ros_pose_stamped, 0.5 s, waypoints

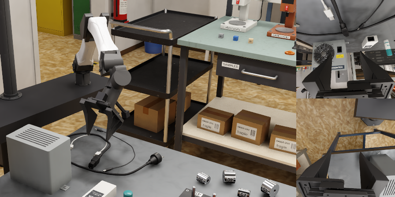R 257 -464 182, -3 1 -100, 2 100 1, 75. L 501 -40 105, 12 -74 -66, 99 16 1, 75. Camera 1423 -945 793, -57 72 -40, 77 63 4
right_pose: {position: {x: 0.2569, y: -0.4642, z: 0.1821}, orientation: {x: -0.011, y: -1.000, z: -0.005, w: 0.013}}
right_gripper: {position: 0.0750}
left_pose: {position: {x: 0.5013, y: -0.0402, z: 0.1048}, orientation: {x: 0.592, y: 0.692, z: -0.266, w: 0.317}}
left_gripper: {position: 0.0750}

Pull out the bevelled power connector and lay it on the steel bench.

right_pose: {position: {x: 0.2569, y: -0.4640, z: 0.1822}, orientation: {x: -0.011, y: -1.000, z: -0.005, w: 0.013}}
left_pose: {position: {x: 0.5005, y: -0.0302, z: 0.1303}, orientation: {x: 0.589, y: 0.692, z: -0.267, w: 0.320}}
